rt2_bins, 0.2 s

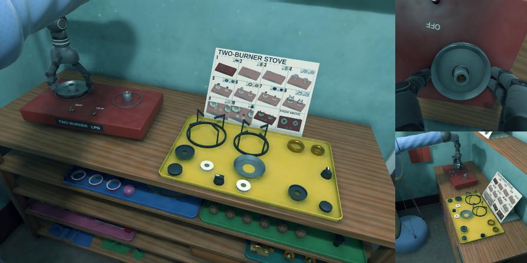R 805 258 104, -1 2 -100, -29 96 2, 129, tips 0 -78 177, 15 74 178, -15 74 178. Base. Camera 13 -562 677, 75 24 -61, 33 -94 5

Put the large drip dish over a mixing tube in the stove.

0 128 128 125 128 128 128 64 128 128 128 128 128 128 128 128 128 128 128 128
